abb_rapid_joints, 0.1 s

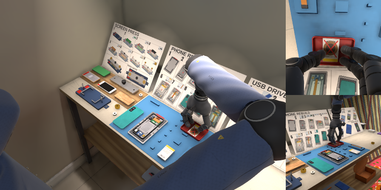R joints 125 23 -124 97 -67 29 68, 808 -120 42, 0 0 -100, -2 100 0, 34, tips 0 -30 177, 15 27 178, -15 27 178. Torso joints 451. Camera 146 -472 860, 51 55 -66, 72 -69 -1
MoveAbsJ [124.8,23.4,-124.4,96.6,-67.4,28.9,68.3], vmax, fine, tool0;
g_MoveTo 34.0;
Set_thumb [0.0,-29.8,176.9];
Set_index [15.2,26.9,178.0];
Set_middle [-15.2,26.6,178.0];
Set_torso [450.8];

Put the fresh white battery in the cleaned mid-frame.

MoveAbsJ [126.6,24.5,-123.2,99.5,-68.4,29.5,69.9], vmax, fine, tool0;
g_MoveTo 33.0;
Set_thumb [0.0,-28.0,177.0];
Set_index [15.2,27.2,178.1];
Set_middle [-15.2,26.9,178.1];
